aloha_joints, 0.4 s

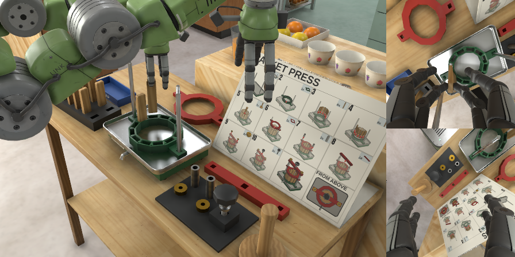R joints 15 21 84 11 113 157 47, 568 -331 345, 0 1 -100, 64 77 1, 126, tips 18 -74 147, 18 74 147, -18 74 147, -18 -74 147. L joints -19 21 61 18 43 -124 120, 589 21 190, 0 1 -100, -53 -85 0, 53, tips 18 34 147, 18 -34 147, -18 -11 148, -18 12 148. Torso joints 746. Base. Camera -6 -782 728, 55 60 -58, 74 -67 1
[-0.335, 0.363, 1.065, 0.310, 0.751, -2.165, 2.103, 0.42, 0.018, 0.034, 0.147, 0.018, -0.034, 0.147, -0.018, -0.011, 0.148, -0.018, 0.012, 0.148, 0.268, 0.375, 1.467, 0.187, 1.966, 2.738, 0.817, 1.00, 0.018, -0.074, 0.147, 0.018, 0.074, 0.147, -0.018, 0.074, 0.147, -0.018, -0.074, 0.147, 0.746, 0.000, 0.000, 0.000]

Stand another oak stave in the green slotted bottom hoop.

[-0.337, 0.353, 1.066, 0.314, 0.748, -2.157, 2.101, 0.42, 0.018, 0.034, 0.147, 0.018, -0.035, 0.147, -0.018, 0.006, 0.141, -0.018, -0.006, 0.140, 0.268, 0.371, 1.471, 0.187, 1.965, 2.738, 0.817, 1.00, 0.018, -0.074, 0.147, 0.018, 0.074, 0.147, -0.018, 0.074, 0.147, -0.018, -0.074, 0.147, 0.746, 0.000, 0.000, 0.000]
